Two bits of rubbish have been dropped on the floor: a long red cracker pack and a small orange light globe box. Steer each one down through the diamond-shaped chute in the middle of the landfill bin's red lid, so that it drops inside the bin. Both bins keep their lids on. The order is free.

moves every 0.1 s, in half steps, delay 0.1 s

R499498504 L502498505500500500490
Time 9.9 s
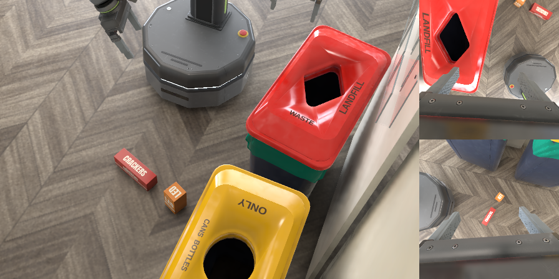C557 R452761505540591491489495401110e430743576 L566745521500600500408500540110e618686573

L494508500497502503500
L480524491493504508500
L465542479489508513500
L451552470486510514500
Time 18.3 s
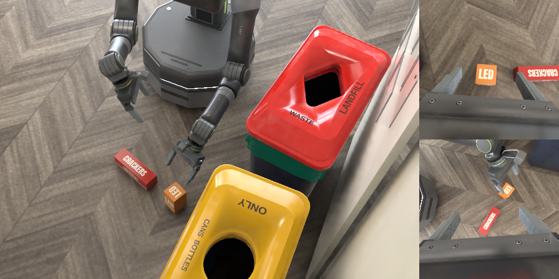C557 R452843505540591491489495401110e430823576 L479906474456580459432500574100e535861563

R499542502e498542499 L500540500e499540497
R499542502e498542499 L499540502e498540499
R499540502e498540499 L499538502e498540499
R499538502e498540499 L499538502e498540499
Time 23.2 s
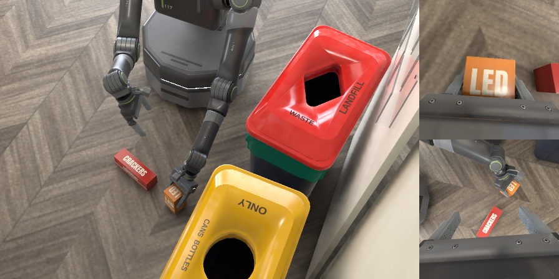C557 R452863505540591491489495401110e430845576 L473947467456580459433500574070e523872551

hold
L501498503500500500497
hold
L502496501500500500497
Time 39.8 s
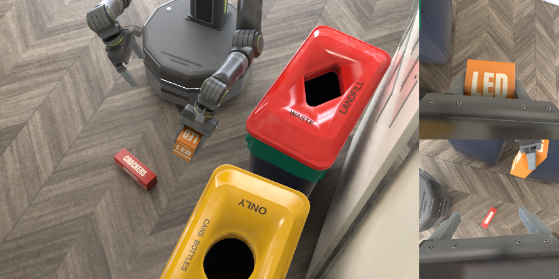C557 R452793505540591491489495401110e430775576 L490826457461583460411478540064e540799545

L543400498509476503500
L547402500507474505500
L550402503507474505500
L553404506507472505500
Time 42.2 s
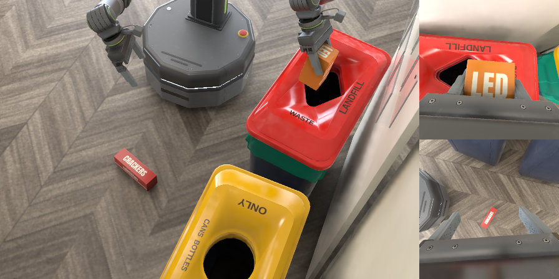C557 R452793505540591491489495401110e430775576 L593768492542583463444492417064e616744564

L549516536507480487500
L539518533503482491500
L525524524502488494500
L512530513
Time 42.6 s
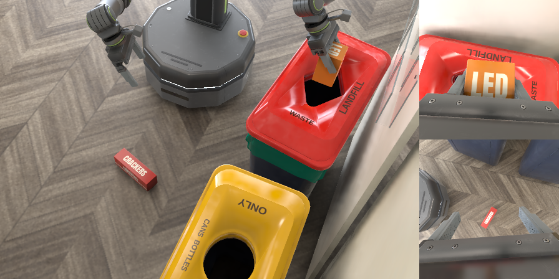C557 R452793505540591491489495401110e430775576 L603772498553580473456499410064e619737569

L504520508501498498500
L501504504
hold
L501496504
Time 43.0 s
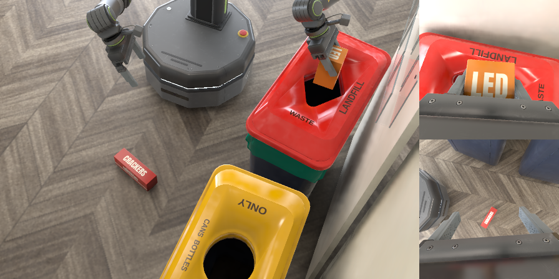C557 R452793505540591491489495401110e430775576 L604776499555580475458500409064e619739570

L501500504
L501514504
L502530507
L502542507
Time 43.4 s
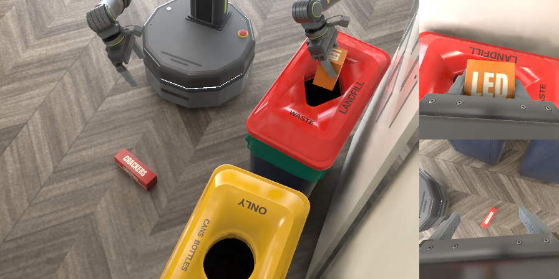C557 R452793505540591491489495401110e430775576 L604779499554580475458500409064e619741570

L501548504
L499550504
L501548504
L501540504
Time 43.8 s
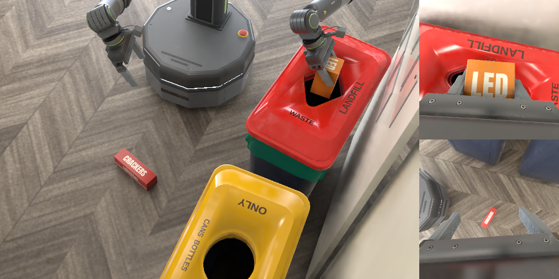C557 R452793505540591491489495401110e430775576 L604790499554580475458500409064e619750571

L499532502499500502527
L499518502
L499504504500500500500
hold
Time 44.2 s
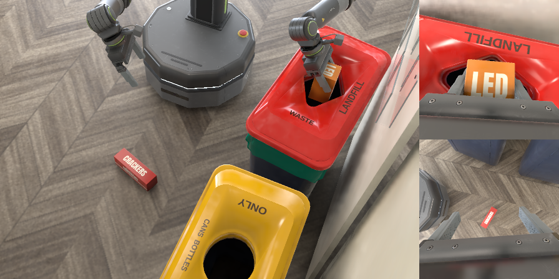C557 R452793505540591491489495401110e430775576 L604796499554580475458500409065e619757572

hold
L501498503
hold
hold
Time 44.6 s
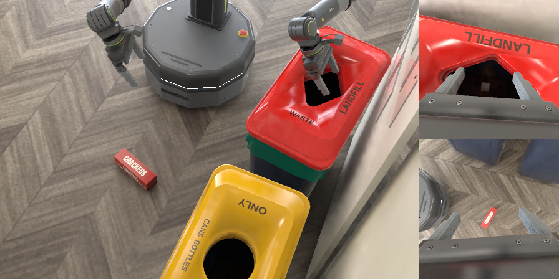C557 R452793505540591491489495401110e430775576 L604796500554580475458500409091e619757572

hold
R490518505499504496490 L494472504500500500509
R478540509498510493500 L486448504
R468558512498514489500 L470434489494504504500
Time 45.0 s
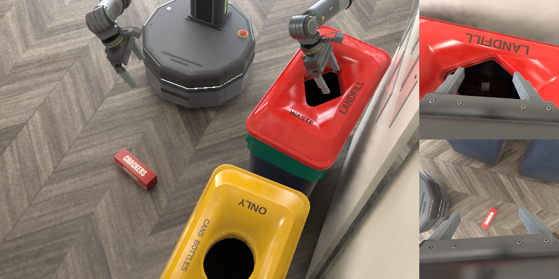C557 R451796505541590490487495401110e429776576 L603793500554580475458500409091e619756571

R464566513498516487500 L454434469487508512500
R459576515498518487500 L440440449483512519500
R456582516496520486500 L428450434481514523500
R455584518496522486500 L419460429479514522500
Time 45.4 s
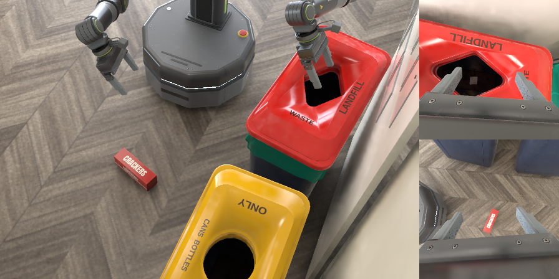C557 R443811508548586483474495404100e424789584 L592780491543583464452487413100e616752565

R455582520496522486500 L417468428479512522500
R456582523496522486500 L414472431482512521500
R453582524496522488500 L413476435484510520500
R454578522495522490500 L409480438485508518500
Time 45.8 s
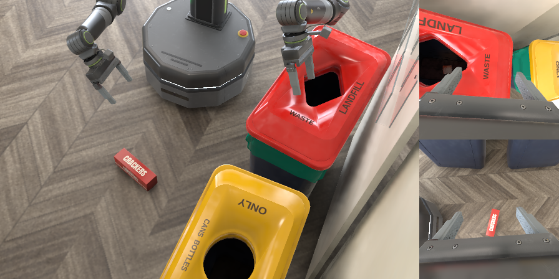C557 R433830512553580472458497409100e419802596 L573773475525583450449467421100e603764552

R458574521496522488500 L406484441486506516500
R460570522497520490500 L404490449489504513500
R465564521497518490500 L401494456492502512500
R467556520496516492500 L398502466492502510500
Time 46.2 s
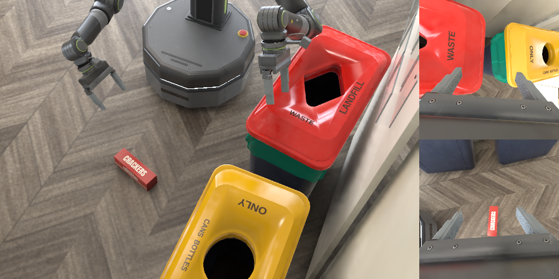C557 R424846517554575462444498417100e415810607 L553771463513580442450455426100e582773539

R471550517496516492500 L398512477494500506500
R475544517498514495500 L402526495492498504500
R480536514499512496500 L409542517492498504500
R488520511499506497500 L431558539492500504500
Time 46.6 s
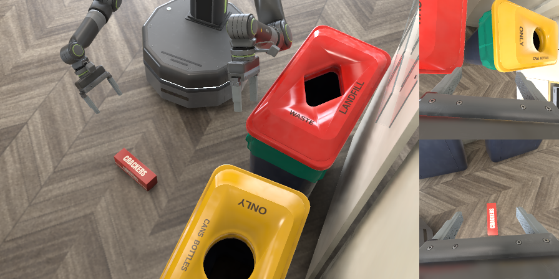C557 R418858520553571454435500424100e412814614 L530775459510578438453449428100e560781534

L455568556494500504500
L480574567
L499576574
L515574577502502501500
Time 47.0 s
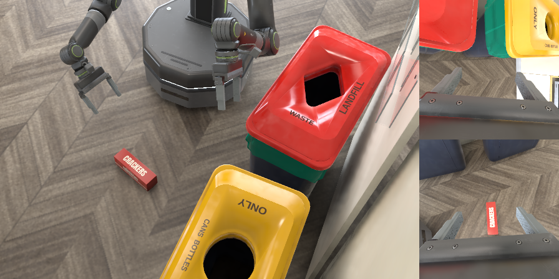C557 R417859521553571453434500425100e412815616 L522790472508576436455445430100e553797544

L525570579504502499500
L531566579507502498500
L535564580509500499500
R500498500 L540562580511500498500
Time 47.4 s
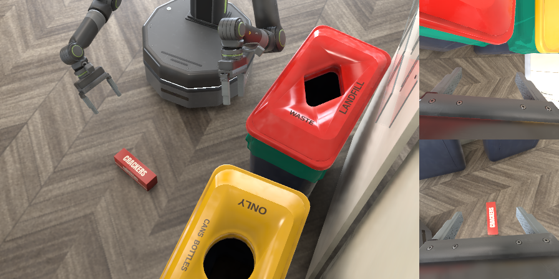C557 R417859521553571453434500425100e412815616 L528806489507578438453448429100e561810560

L542558580511500498500
L540554578511500498500
L540550573512500496500
L536544566510500495500
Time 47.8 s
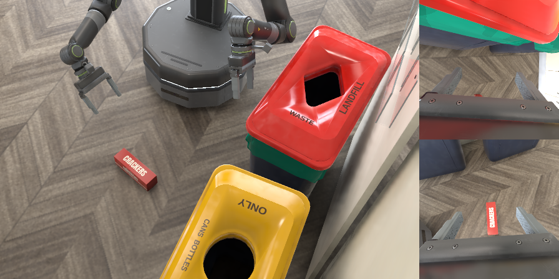C557 R417859521553571453434500425100e412815616 L537819506509583445452455425100e573815576

L534540559510498497500
L532534554510498497500
L528528548510500497500
L522522540507500498500
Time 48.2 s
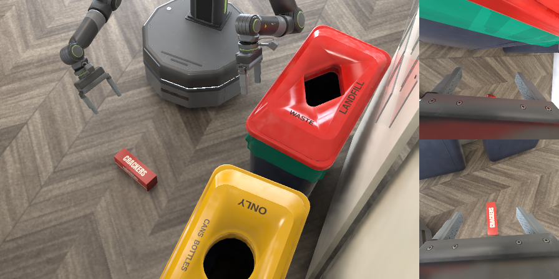C557 R417859521553571453434500425100e412815616 L545827518512586451452462421100e582816589

L518518532504500499500
L510510520504500499500
hold
hold
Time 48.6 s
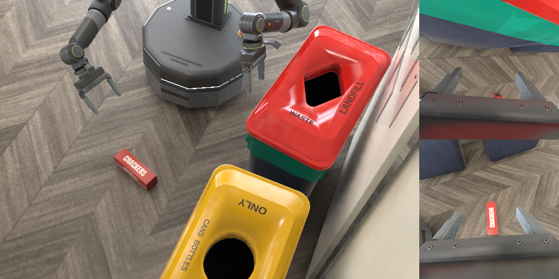C557 R417859521553571453434500425100e412815616 L548831524512588454452465420100e587815596

hold
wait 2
R501496503
hold
R499498502
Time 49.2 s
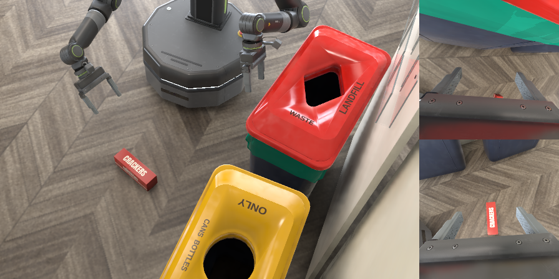C557 R417859521553571453434500425100e412815616 L548831524512588454452465420100e587815595

hold
hold
R499500502 L501500503
R499506502e499506497 L501504503e498508499
R499514502e499516497 L500512500e498518499
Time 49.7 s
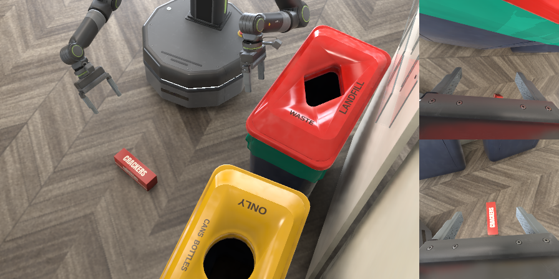C557 R417859521553571453434500425100e412815616 L548831524512588454452465420100e587815596

R499520502e499524497 L500520500e497526497
R499526502e501530498 L499528502e498532499
R500534500e501536498 L499534502e498538499
R500542500e501540498 L499542502e495544502
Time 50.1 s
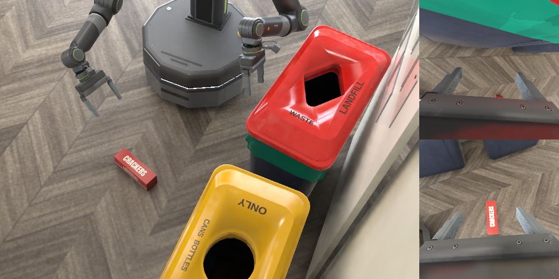C557 R417865521553571453434500425100e412820616 L548837524512588454452465420100e587820596

R500548500e501540498 L500548500e494546506
R499548502e501540498 L500548500e494546506
R501544503e501540498 L499542502e496544505
R499540502e501538498 L499538502e497542501
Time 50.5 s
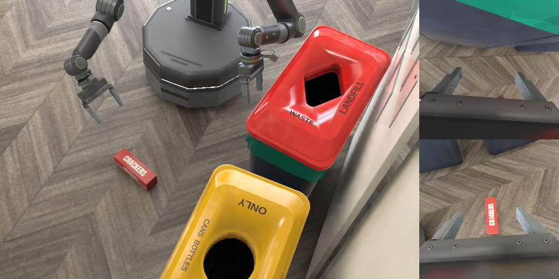C557 R417876521553571453434500425100e412829616 L548848524512588454452465420100e586830597

R500536500e499538497 L500534500e499540497
R500536500e499538497 L500536500e499540497
R500538500e501540498 L499538502e497542501
R499538502e500540500 L501538503e498542499
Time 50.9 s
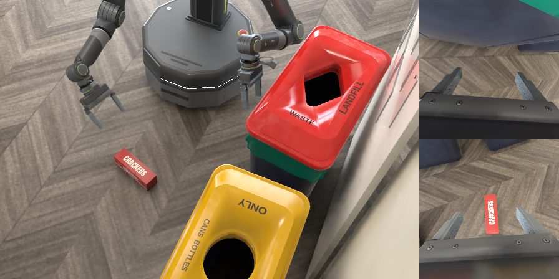C557 R417884521553571453434500425100e412837616 L548856524512588454452465420100e586838597

R499538502e500540500 L500538500e498542499
R499538502e500540500 L500536500e498540499
R500538500e499538497 L499536502e498540499
R500536500e499540497 L499536502e498540499
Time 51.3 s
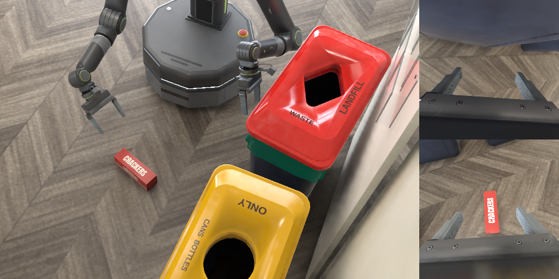C557 R417893521553571453434500425100e412846616 L548865524512588454452465420100e586847597

R500538500e501540498 L500540500e497542501
R499538502e500540500 L500538500e497542501
R499538502e500540500 L499538502e498540499
R499536502e500540500 L499536502e498540499
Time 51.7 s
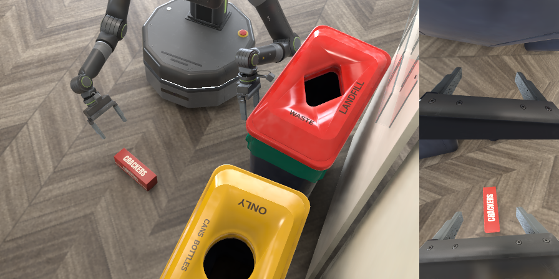C557 R417902521553571453434500425100e412855616 L548874524512588454452465420100e586856597

R500536500e501540498 L500536500e501540498
R500540500e501540498 L500538500e498542499
R500540500e501540498 L500538500e498542499
R500538500e500540500 L499538502e497542501
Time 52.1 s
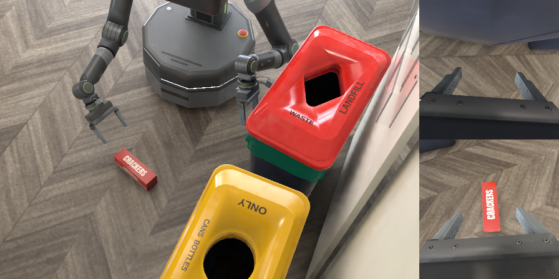C557 R417911521553571453434500425100e412864616 L548883524512588454452465420100e586865597

R500538500e500540500 L501540503e499542502
R500540500e500540500 L502540501e499542502
R499540502e500540500 L500538500e498542499
R499538502e500540500 L500536500e498542499
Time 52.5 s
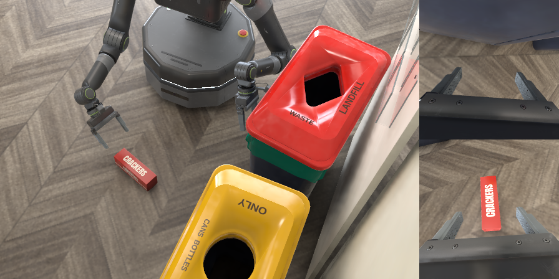C557 R417920521553571453434500425100e412873616 L548892524512588454452465420100e586874597

R500538500e500540500 L499538502e497542501
R500538500e501540498 L500538500e497542501
R500536500e500540500 L500536500e498542499
R500538500e500540500 L500538500e498542499
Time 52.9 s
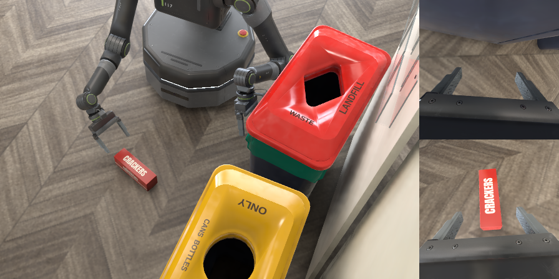C557 R417929521553571453434500425100e412882616 L548901524512588454452465420100e586883597

R499538502e500540500 L499538502e498542499
R500536500e500540500 L499536502e500540500
R500532500e500540500 L500530500e502538494
R500524500e500536500 L500524500e503532491
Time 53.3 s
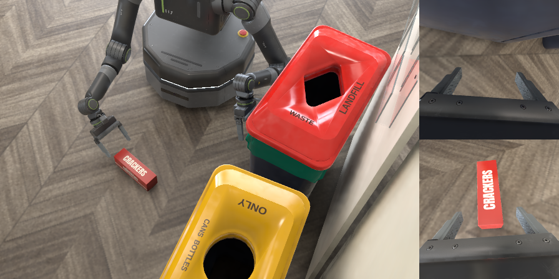C557 R417937521553571453434500425100e412891616 L548909524512588454452465420100e586892597

R499516502e500524500 L500516500e502522494
R500508500e500512500 L500508500e498512499
hold
hold
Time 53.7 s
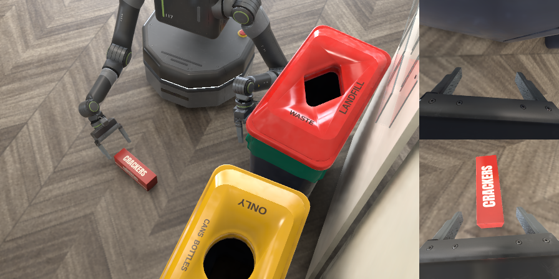C557 R417940521553571453434500425100e412896616 L548912524512588454452465420100e587896595

hold
R509522493
R518542485
R521552482
R521554482500502500500
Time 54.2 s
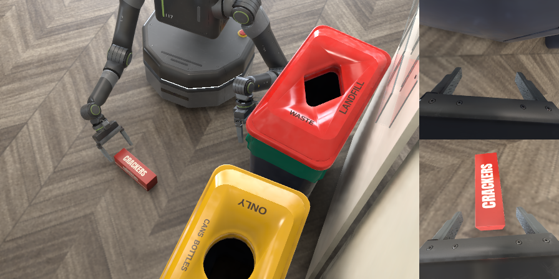C557 R419945520553571453434500425100e413895614 L548912524512588454452465420100e587896595

R521548482
R518542485
R515532488
R510526491
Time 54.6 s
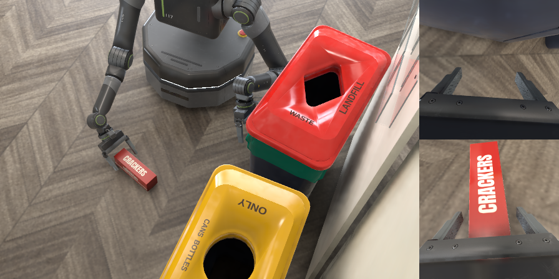C557 R423956516553571453433500426100e415891607 L548912524512588454452465420100e587896595

R506514496
hold
hold
hold
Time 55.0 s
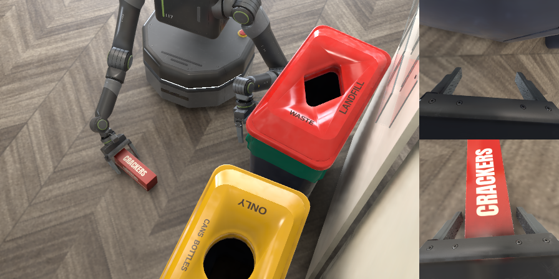C557 R425960514552571453433500426100e415889603 L548912524512588454452465420100e587896595

R499498502500500500496
hold
hold
R500500500500500500496
R500500500500500500496
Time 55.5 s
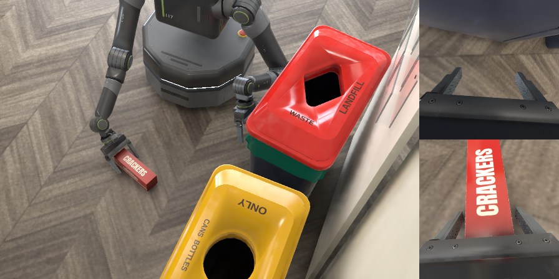C557 R425959514552571453433500426096e415889603 L548912524512588454452465420100e587896595

R500498500500500500496
R500496500500500500496
R500496500498500499496
R500498500498500499496
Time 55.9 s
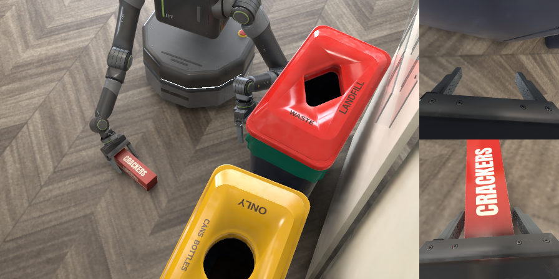C557 R424960514552571453433500426088e415888603 L548912524512588454452465420100e587896595

R499498502500500500496
R500498500500500500496
R500498500500500500496
R500498500500500500496
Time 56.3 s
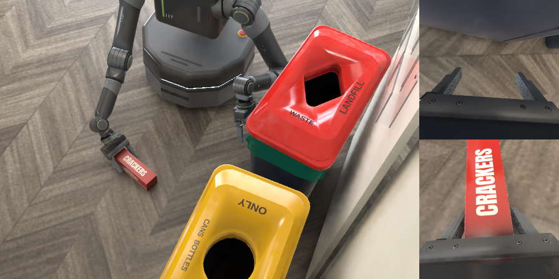C557 R424960514552571453433500426080e415888603 L548912524512588454452465420100e587896595

R501498503500500500496
R501498503500500500496
R502498501500500500496
R500498500500500500496
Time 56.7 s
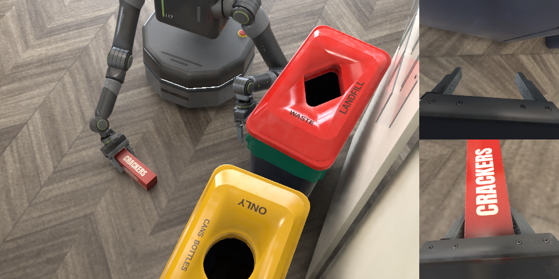C557 R424959514552571453433500426072e415889603 L548912524512588454452465420100e587896595

R500498500500500500496
R500498500500500500496
R500498500498500499496
R499498502498500499496
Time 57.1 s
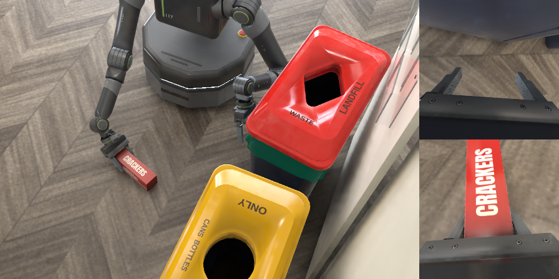C557 R424960514552571453433500426064e415888603 L548912524512588454452465420100e587896595

R499498502500500500496
R499498502500500500496
R500498500
R500498500500500500496
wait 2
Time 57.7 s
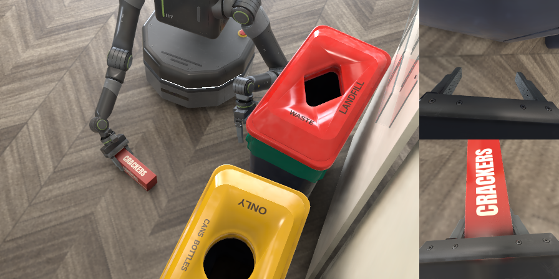C557 R424959514553571453433500426059e415888603 L548912524512588454452465420100e587896595

R500496500 L499496502
R500492500e501492498 L499492502e497496501
R502484501e501484498 L500486500e497488501
R502476501e501478498 L500478500e497482501
R500470500e498472499 L500472500e497476501
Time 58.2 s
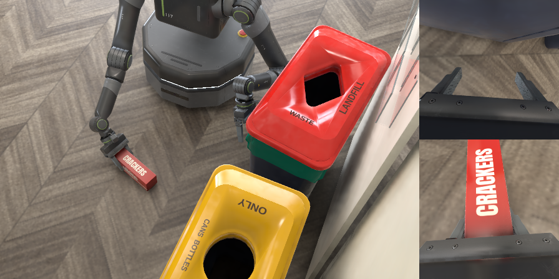C557 R424958514552571453433500426059e415887603 L548911524512588454452465420100e587895595

R499464502e498468499 L500466500e497470501
R499458502e498460499 L500462500e499464504
R499452502e500458500 L500456500e499460502
R500448500e501460503 L499450502e501456498
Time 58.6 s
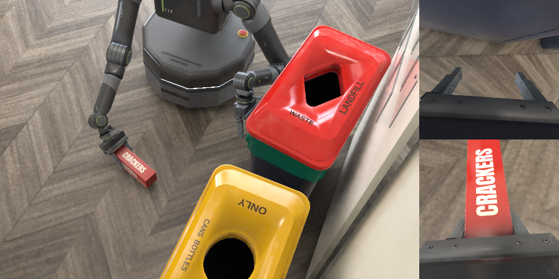C557 R424951514552571453433500426059e415880603 L548904524512588454452465420100e587888595

R500444500e502464507 L499444502e503454491
R501448503e500464506 L502448501e503456492
R501454503e500458500 L500456500e500458500
R502454501e499456497 L500456500e497460501
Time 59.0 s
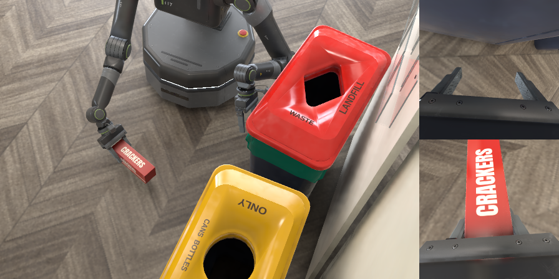C557 R424940514552571453433500426059e415872604 L548893524512588454452465420100e588878594

R500452500e499456497 L500456500e497460501
R500454500e499456497 L500456500e497460501
R499456502e499456497 L499456502e497460501
R500454500e498458499 L499454502e498460499
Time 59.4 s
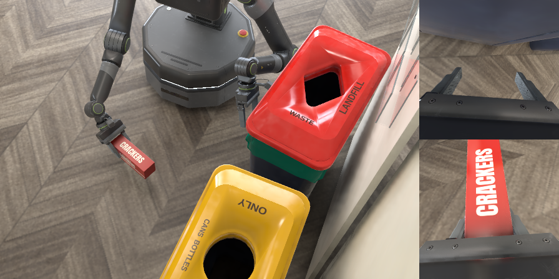C557 R424931514552571453433500426059e415863604 L548883524512588454452465420100e588869594

R499454502e498458499 L500458500e497462501
R499454502e498458499 L500456500e497460501
R499456502e499456497 L499456502e497460501
R502458501e499454496 L500458500e497462503
